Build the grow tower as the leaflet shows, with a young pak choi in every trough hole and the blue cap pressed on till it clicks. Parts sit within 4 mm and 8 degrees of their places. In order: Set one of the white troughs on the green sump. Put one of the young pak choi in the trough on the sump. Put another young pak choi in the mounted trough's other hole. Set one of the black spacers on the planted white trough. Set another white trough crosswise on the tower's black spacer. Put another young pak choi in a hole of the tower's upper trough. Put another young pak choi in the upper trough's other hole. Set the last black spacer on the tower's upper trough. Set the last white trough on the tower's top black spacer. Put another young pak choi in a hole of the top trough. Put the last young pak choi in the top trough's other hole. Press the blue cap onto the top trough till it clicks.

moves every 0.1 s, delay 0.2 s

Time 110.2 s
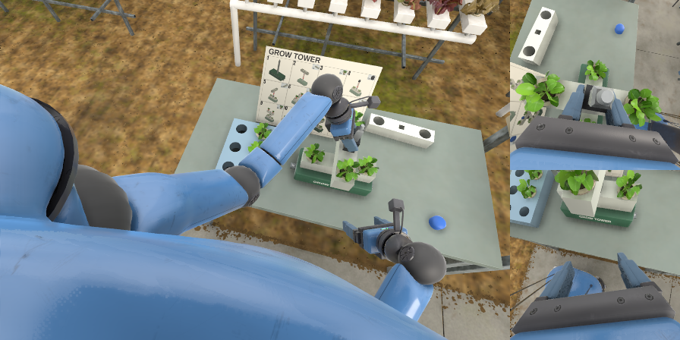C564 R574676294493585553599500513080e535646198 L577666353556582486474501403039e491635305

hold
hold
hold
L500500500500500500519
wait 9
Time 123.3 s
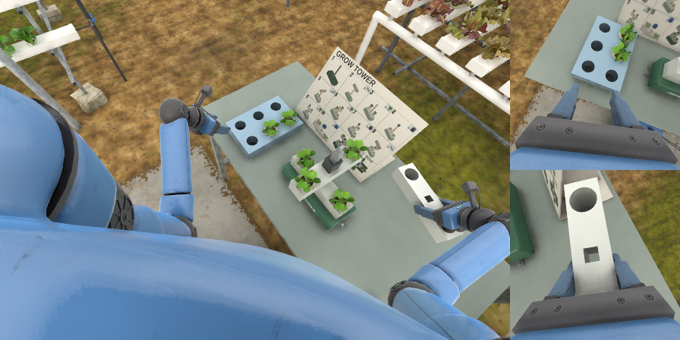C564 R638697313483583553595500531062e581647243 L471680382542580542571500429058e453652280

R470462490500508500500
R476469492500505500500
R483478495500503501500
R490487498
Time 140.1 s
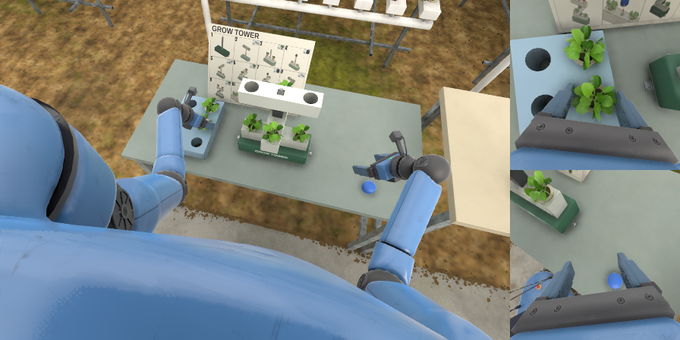C564 R592687346474583550589500546080e567649249 L449710408530585543582500443075e446643306

hold
hold
L500500500500500500496
L500500500500500500509
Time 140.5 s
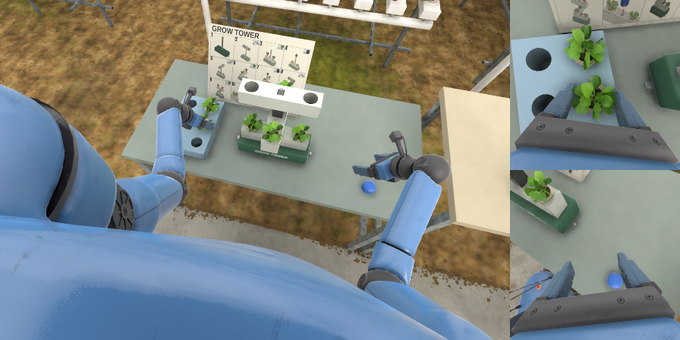C564 R592687346474583550589500546080e567649249 L448710408529586543582500443072e446643306

hold
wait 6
L501499500
hold
hold
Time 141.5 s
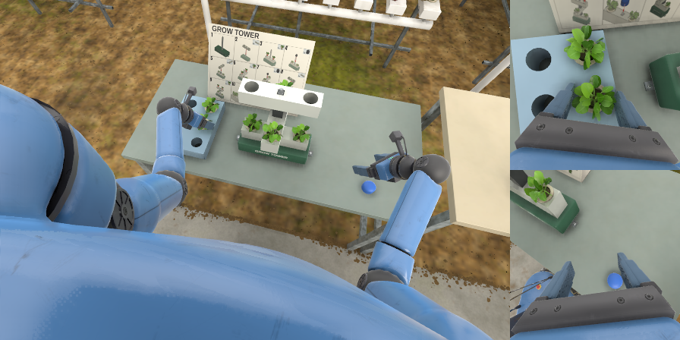C564 R592687346474583550589500546080e567649249 L448710408530586543582500443073e446643306

hold
L500491500
L500482500
L500475500
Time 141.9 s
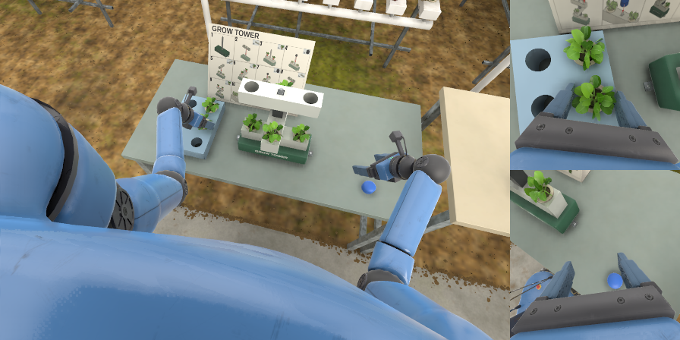C564 R592687346474583550589500546080e567649249 L449710408530586543582500443073e446643306

L501470500
L506464505500501500500
L512461510500502500500
L518459514500503500500
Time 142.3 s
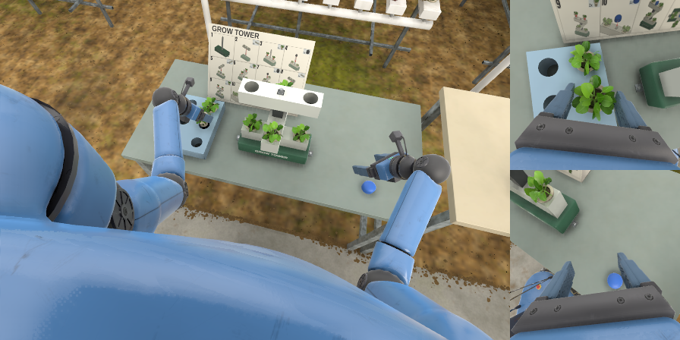C564 R592687346474583550589500546080e567649249 L449698409529585543582500443073e446644305

L524459517500504500500
L527459518499505500500
L529460517499506500500
L531461515500506500500
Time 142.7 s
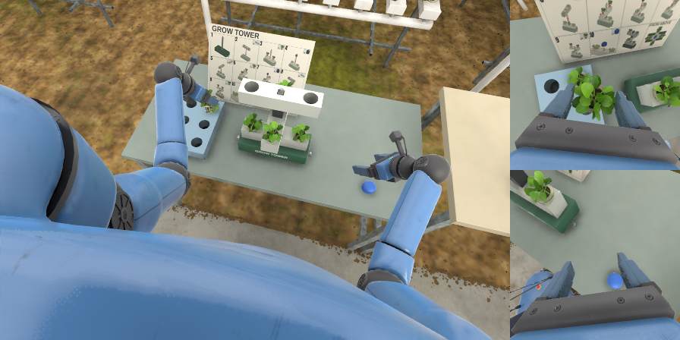C564 R592687346474583550589500546080e567649249 L458680415531586541579500439073e448641311

L532462513500506500500
L534463511500506499500
L536464508500507499500
L537465505500507500500
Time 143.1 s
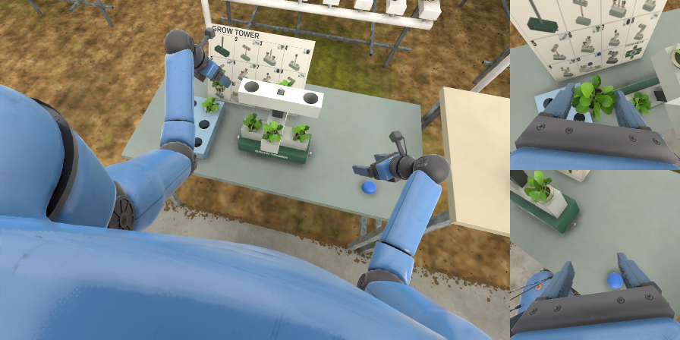C564 R592687346474583550589500546080e567649249 L472663422535586538573500432073e452634321

L538465502500507500500
L540467498500508500500
L541469494500508500500
L542471489500508500500
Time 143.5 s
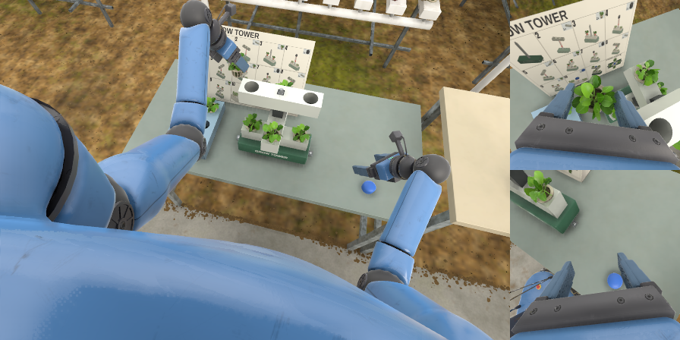C564 R592687346474583550589500546080e567649249 L488647423539586534566500425073e458627329

L542474484500509499500
L541478479500509499500
L540482474500509500500
L537486471500508500500
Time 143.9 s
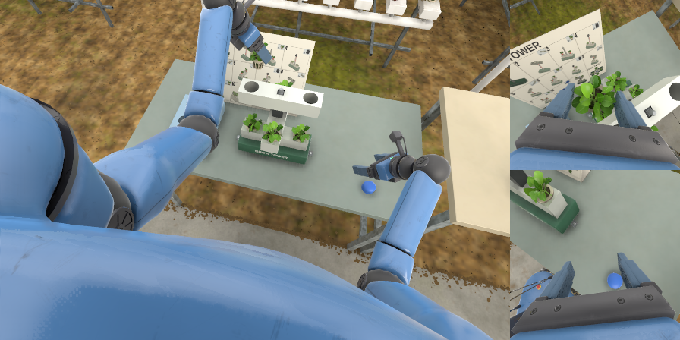C564 R592687346474583550589500546080e567649249 L507635418543586528555500417073e466623332

L532490470500507500500
L523494476500505500500
L514497484499504500500
L507498492
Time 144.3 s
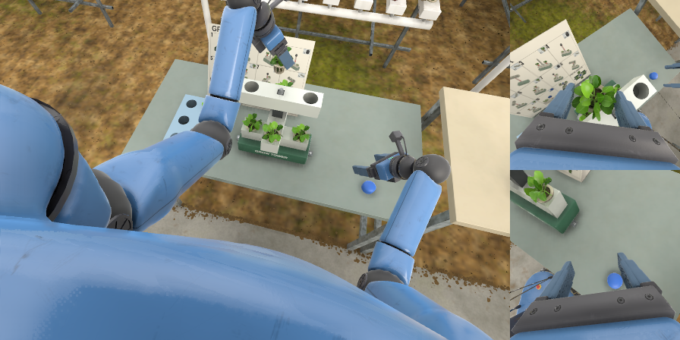C564 R592687346474583550589500546080e567649249 L522630405545586524545501411073e474624329

hold
hold
hold
hold
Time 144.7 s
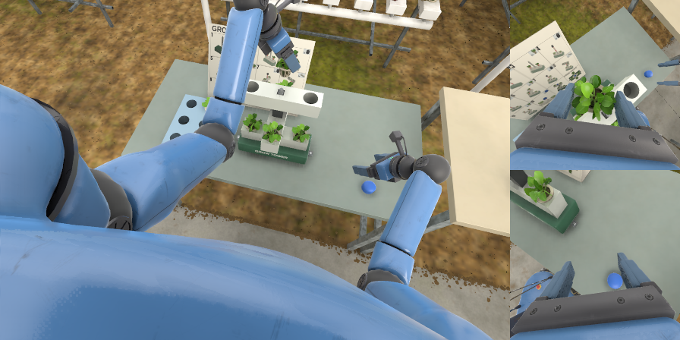C564 R592687346474583550589500546080e567649249 L525629402546586522543500410073e476625328

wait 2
L505500494
L511501488
L517501482501500499500
R500499499 L521500478
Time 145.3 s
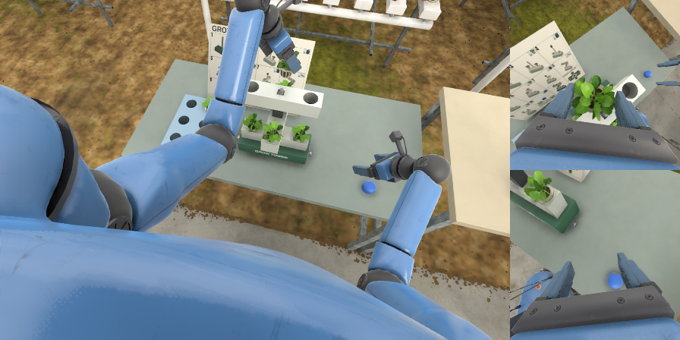C564 R593687346474583550589500546080e567649249 L527630401546586522543500410073e476625327

L523500477
L522501477
L522501477
L521502478
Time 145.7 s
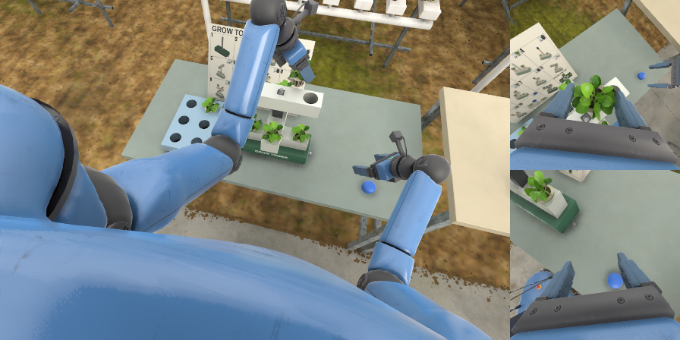C564 R592687346474583550589500546080e567649249 L536630391547585523543500410073e480629322

L515507484
L509512490
L504514495
L501514499
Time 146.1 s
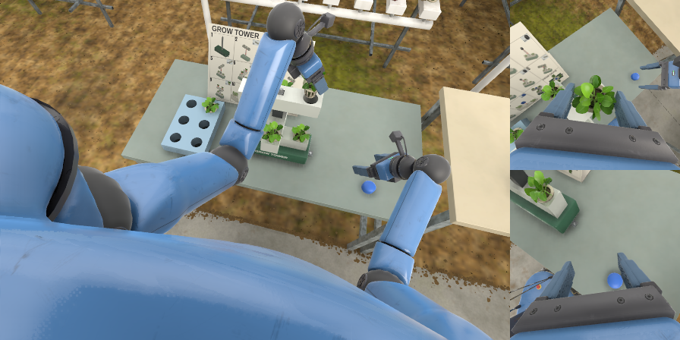C564 R592687346474583550589500546080e567649249 L543632383547585523543500410073e483631317

L500516500
L499518500
L500516500
L500512500500500500513
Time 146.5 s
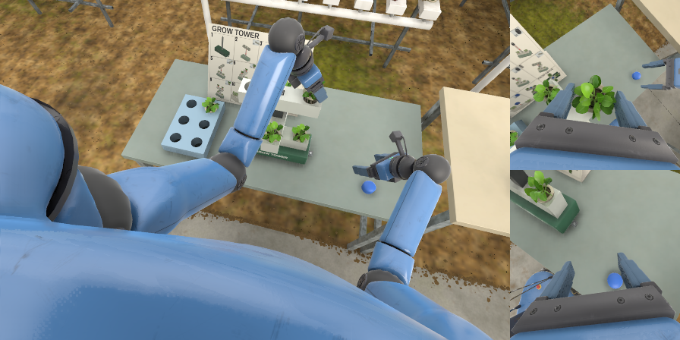C564 R592687346474583550589500546080e567649249 L544639382547585522543500410073e483634313

hold
L499501500
hold
hold
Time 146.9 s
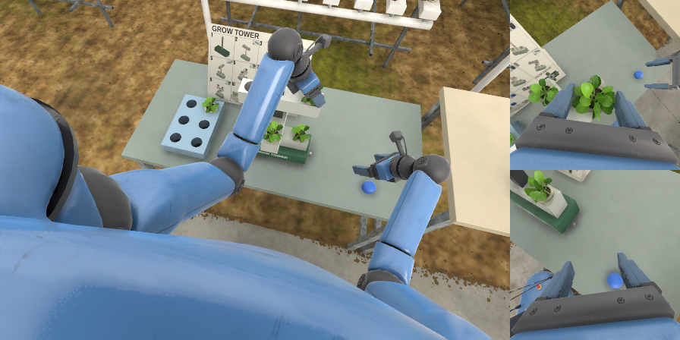C564 R592687346474583550589500546080e567649249 L544644383547585522543500410073e481636311

hold
hold
hold
L498491498
L494482497
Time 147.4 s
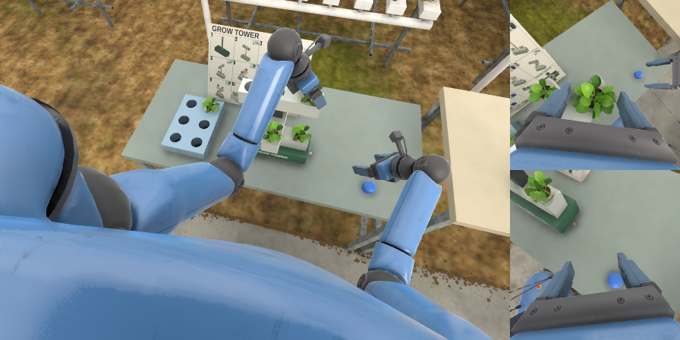C564 R592687346474583550589500546080e567649249 L544644383547585522543500410086e481636311

L490475497
L486473500500499500500
L478476510500498500500
L470480520500496499500
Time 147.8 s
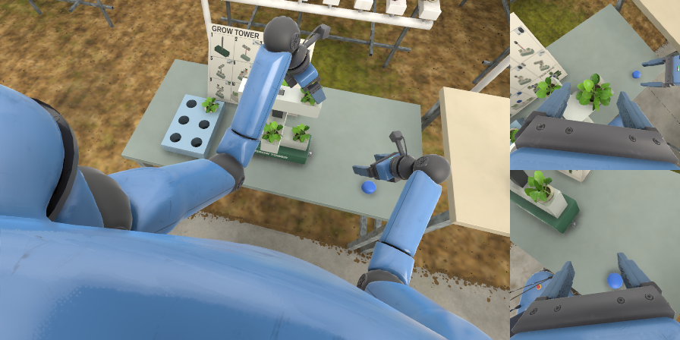C564 R592687346474583550589500546080e567649249 L541635382547585523543500410086e481635313

L463487529500494499500
L460493534501493499500
L459501535501493499500
L460506536501492500500
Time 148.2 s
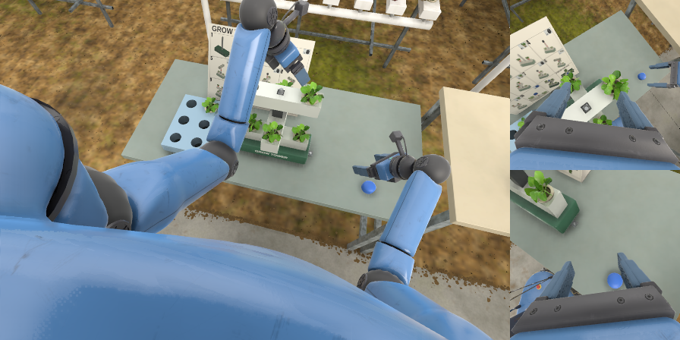C564 R592687346474583550589500546080e567649249 L527628392546585526550500413086e477631320

L460511535500490500500
L461516534501490499500
L462522533501490499500
L463525531501490500500
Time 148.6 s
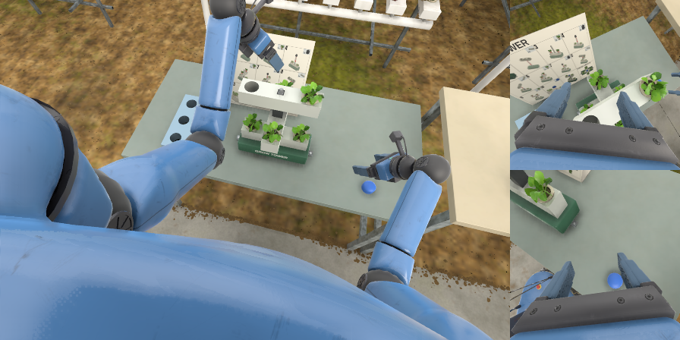C564 R592687346474583550589500546080e567649249 L509632408543584533561500421086e469629325

L464529528501489500500
L464532525501489500500
L465535521501490500500
L466538519501490500500
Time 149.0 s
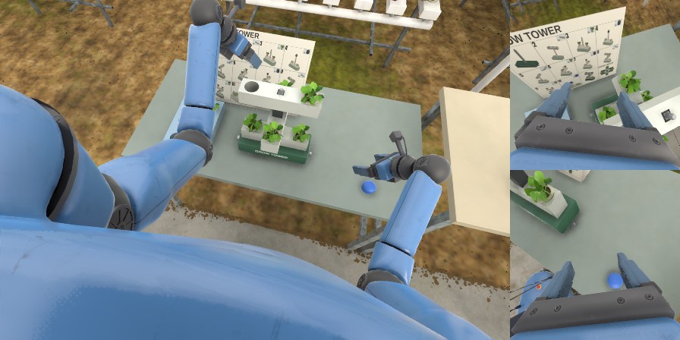C564 R592687346474583550589500546080e567649249 L493643421538583540572500431086e462629326

L466540515500490500500
L467541511500490500500
L468542507501491500500
L468543503501491500500
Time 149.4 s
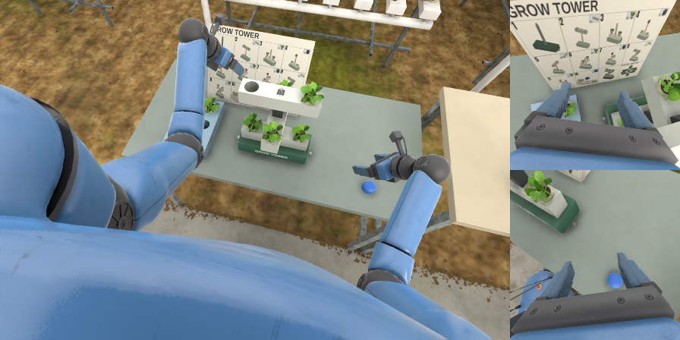C564 R592687346474583550589500546080e567649249 L477660429532583545582500442086e456631325

L468543498501492500500
L469543494501493500500
L470540491500494500500
L473536488500495500500
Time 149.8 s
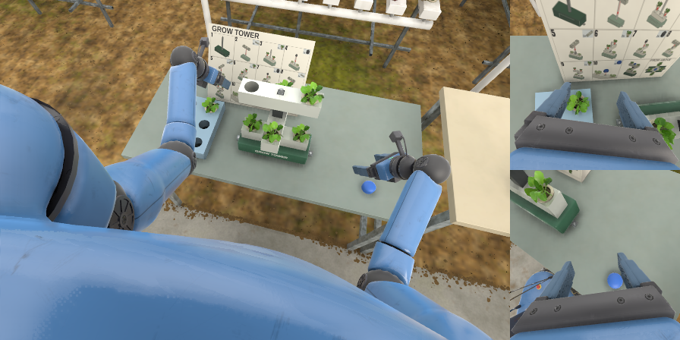C564 R592687346474583550589500546080e567649249 L463680430527583550588500453086e452634321

L479526489
L486517492500498500500
L493507496
hold
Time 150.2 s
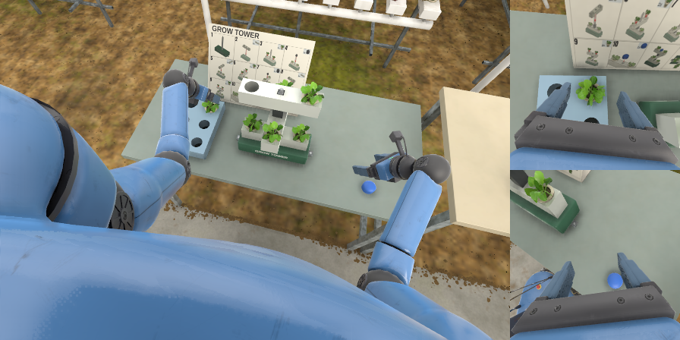C564 R592687346474583550589500546080e567649249 L453693425524583551591500458086e448637317

hold
hold
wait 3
L501506502
L502514505500501501500
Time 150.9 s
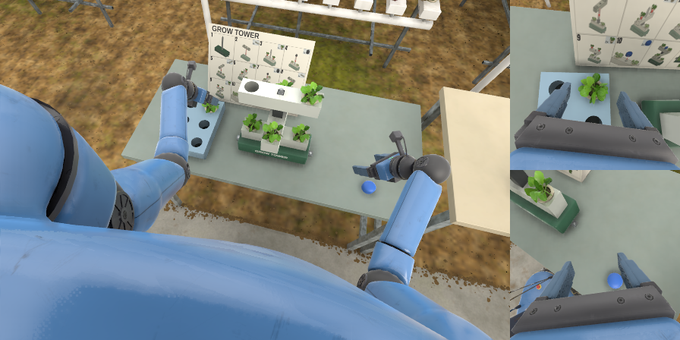C564 R592687346474583550589500546080e567649249 L452695425523583551591500459086e448638316

L504520508
L504522509
L503521507
L503518505
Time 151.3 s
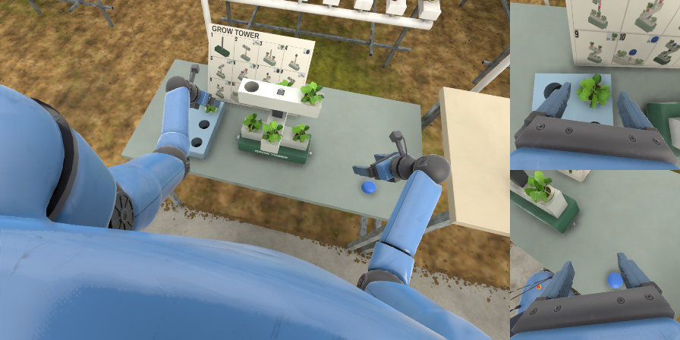C564 R592687346474583550589500546080e567649249 L453701427523583551591500458086e448635319

L502514504
L501510504
L501506502
hold
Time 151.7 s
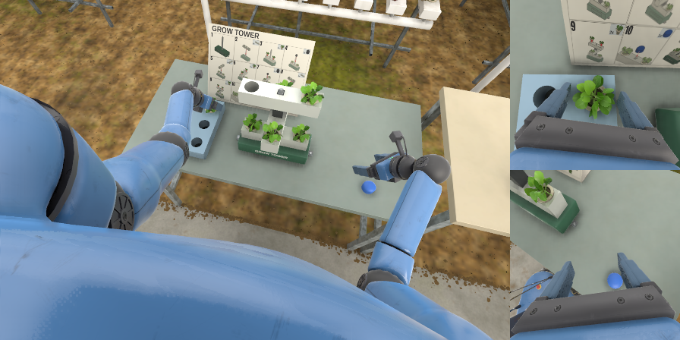C564 R592687346474583550589500546080e567649249 L454709430523583551591500458086e448630326

hold
L499499499500500500497
L499499499500500500496
hold
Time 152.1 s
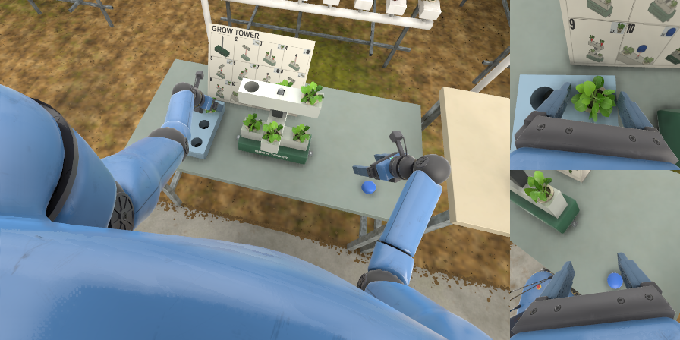C564 R592687346474583550589500546080e567649249 L454710430523583551591500458086e448628328

hold
R500500500 L500500500500500500497
hold
L500499500500500500497
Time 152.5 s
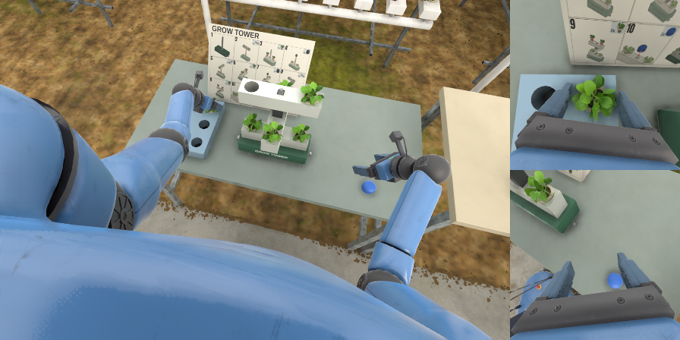C564 R592687346474583550589500546080e567649249 L454710430523583551591500458079e448629327

hold
L500500500500500500497
hold
L500500500500500500497
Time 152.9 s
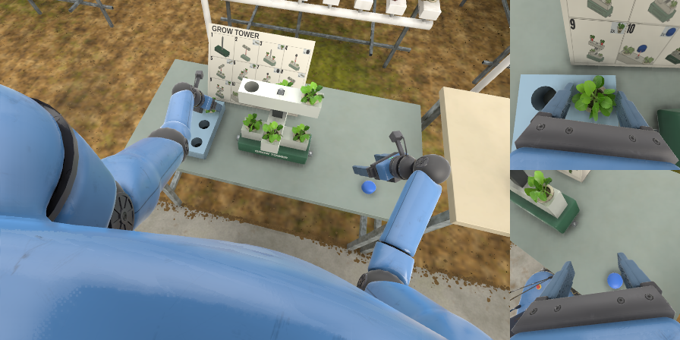C564 R592687346474583550589500546080e567649249 L454710430523583551591500458074e448629327

hold
hold
L500491500500500500496
L500480500500500500509
L500472499
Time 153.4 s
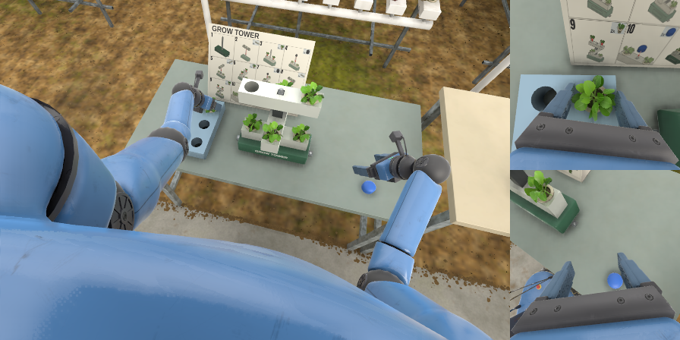C564 R592687346474583550589500546080e567649249 L454710430523583551591500458073e448629328

L501467499
L505460496500502500500
L509454492500505500500
L512451488500507500500
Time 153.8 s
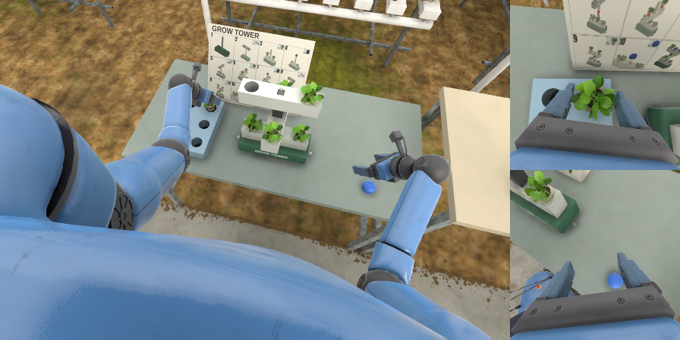C564 R592687346474583550589500546080e567649249 L454699430523583551591500459074e448633322

L515450485500508500500
L517451483500509499500
L518451482499510499500
L519451483499511500500
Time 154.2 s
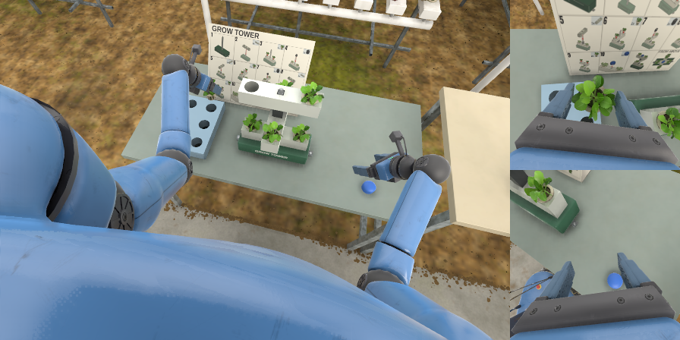C564 R592687346474583550589500546080e567649249 L459678425527583549587501451074e450637317

L519451483500511500500
L518450483500511500500
L517450484499511500500
L517452485499511499500
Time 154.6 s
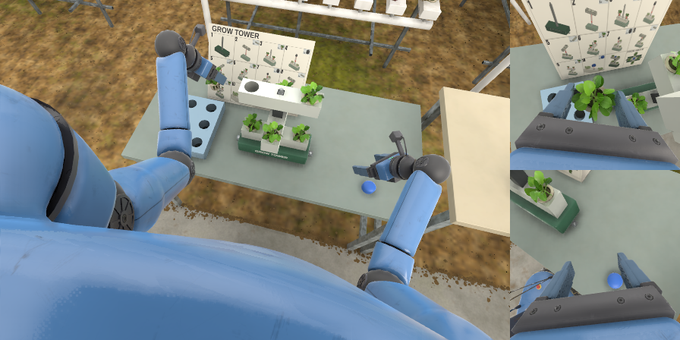C564 R592687346474583550589500546080e567649249 L467656417534583544579501438074e451637317

L515455486500510499500
L511466490500507500500
L507477494500505500500
L504488498
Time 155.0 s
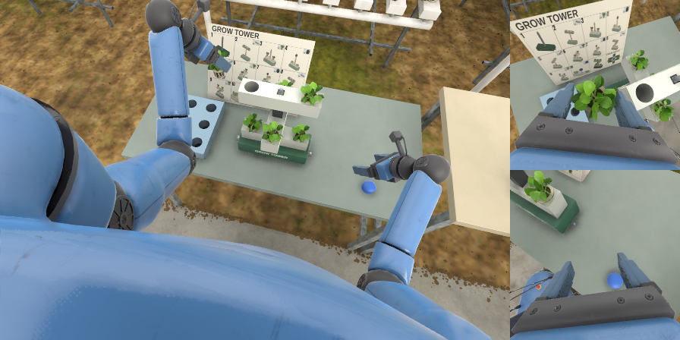C564 R592687346474583550589500546080e567649249 L474635410541583538568500427074e452633322

hold
hold
hold
L500500499
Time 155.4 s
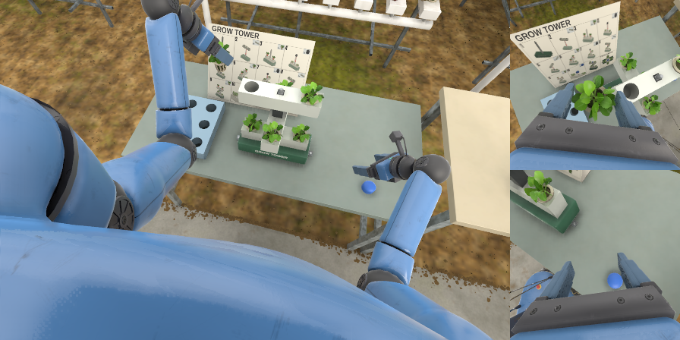C564 R592687346474583550589500546080e567649249 L476629409542583537565500424074e452631325

hold
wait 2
L507500496
L514500492
L521500487
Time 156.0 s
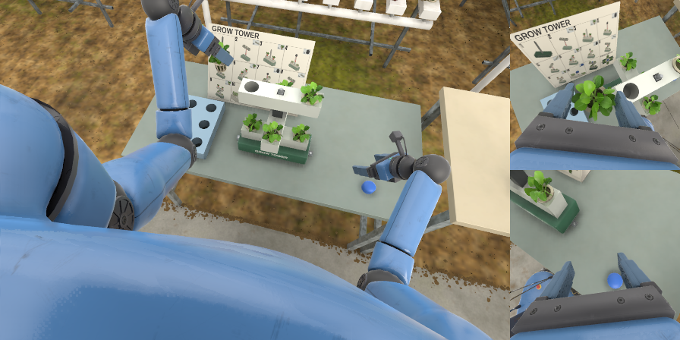C564 R592687346474583550589500546080e567649249 L476629408542583537565500424074e452631325

L526500484
L528500483
L528500484
L527501484
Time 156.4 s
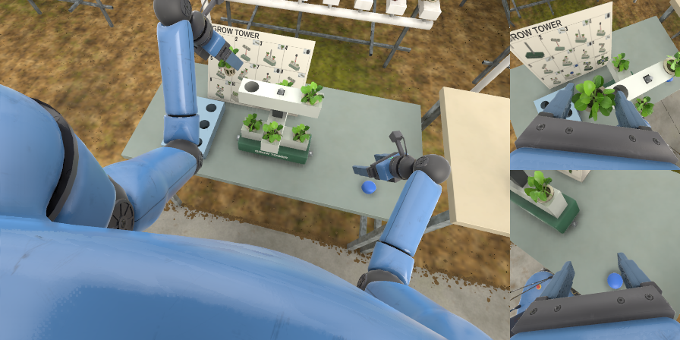C564 R592687346474583550589500546080e567649249 L484630403542583537565501424074e456634322

L525503485
L519507489
L511512493
L505514496
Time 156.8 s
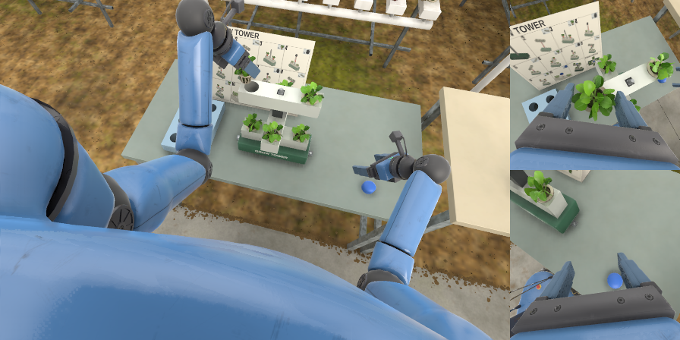C564 R592687346474583550589500546080e567649249 L496630396542583537565501424074e462636317

L501514499
L499517500
L499518500
L500515500
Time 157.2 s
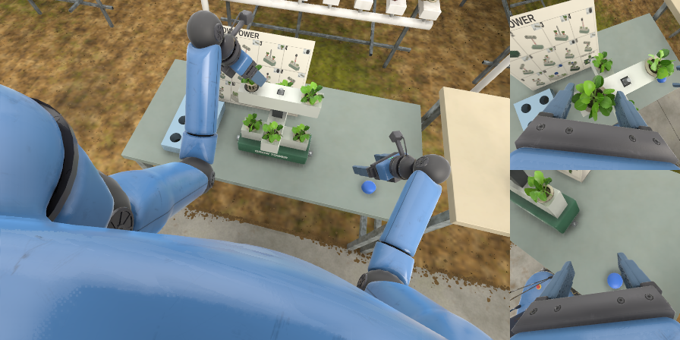C564 R592687346474583550589500546080e567649249 L499636394542583536565500424074e463639313

L500511500500500500512
L500506499
hold
hold
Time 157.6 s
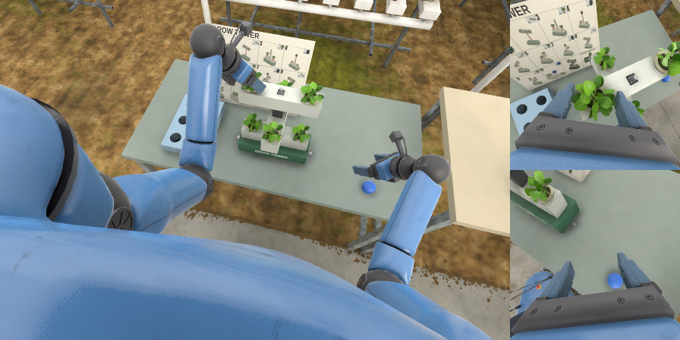C564 R592687346474583550589500546080e567649249 L499643395543583536565500424074e462641310

hold
hold
R505506497499502500500 L498493499
R511513493499504500492 L496485497
R519521488498507499500 L494479495
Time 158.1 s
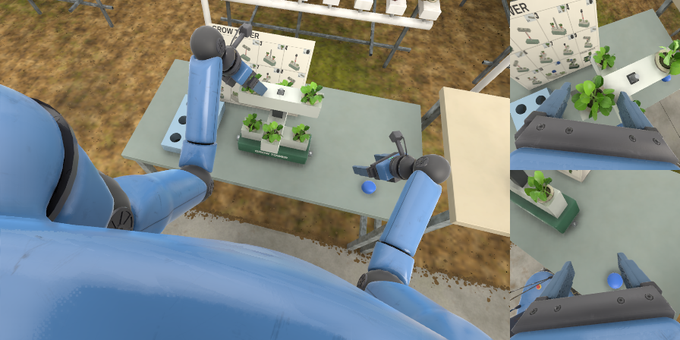C564 R593687346475583550589500546080e567649249 L499643394542583536565500424086e462641309

R525527484497509499488 L492477492500499500500
R526530482497509499500 L487482489500497499500
R525530483497509499500 L482492485501495498500
R519523487498508499500 L478505481501493499500
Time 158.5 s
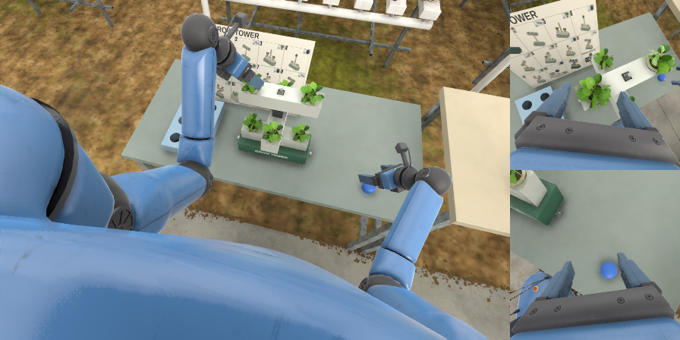C564 R602697341481585549593501536078e567650247 L496634392542583537566500425086e462640312

R512514492498505499500 L477515478501492499500
R506506496499502499500 L480522478499492501500
L484526480496493503500
L487521486496494503500
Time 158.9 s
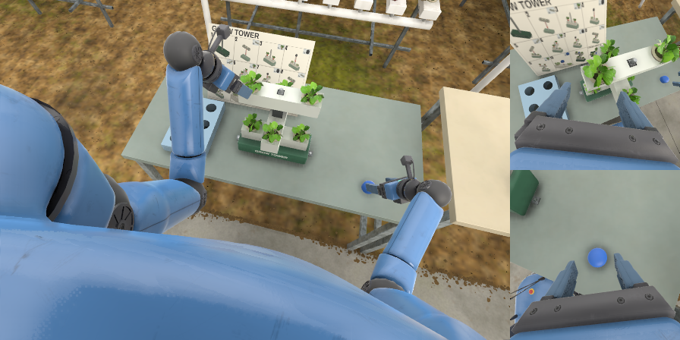C564 R609706336486587548596501527068e568650245 L486638383539581543574500432086e458645303

R500500500 L489512492497495502500
L493505496
hold
L500500500
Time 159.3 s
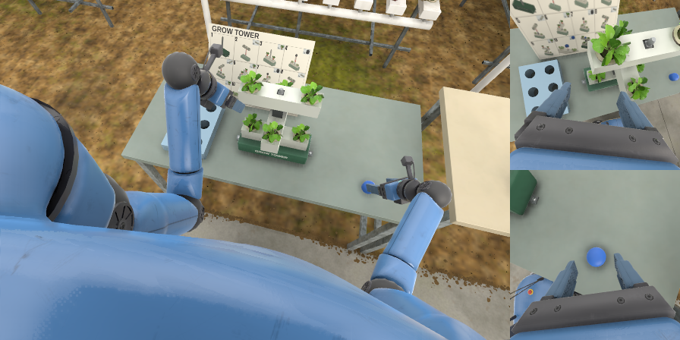C564 R609706336486587548596500527068e568650245 L481645378533585542579499439086e456648294

hold
R500501500
R499506503
R498512506
R498518508
